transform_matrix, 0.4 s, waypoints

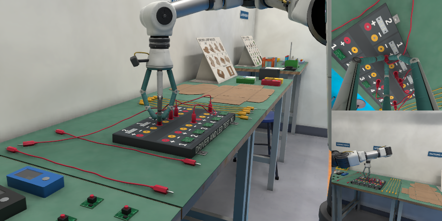R 512 -199 852, 0 0 -100, 49 -87 0, 15, tips 0 -14 199, 12 6 199, -12 7 199. Base. Camera 96 605 1102, 43 -87 -25, -90 -44 1
matrix: 0.872 0.490 0.004 0.512 0.490 -0.872 -0.003 -0.199 0.002 0.004 -1.000 0.852; gripper: 0.015; thumb: 0.000 -0.014 0.199; index: 0.012 0.006 0.199; middle: -0.012 0.007 0.199
base: 0.000 0.000 0.000

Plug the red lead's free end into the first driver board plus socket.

matrix: 0.871 0.491 0.002 0.521 0.491 -0.871 -0.012 -0.194 -0.004 0.011 -1.000 0.902; gripper: 0.024; thumb: 0.000 -0.018 0.199; index: 0.016 0.009 0.200; middle: -0.016 0.009 0.199
base: 0.000 0.001 0.000
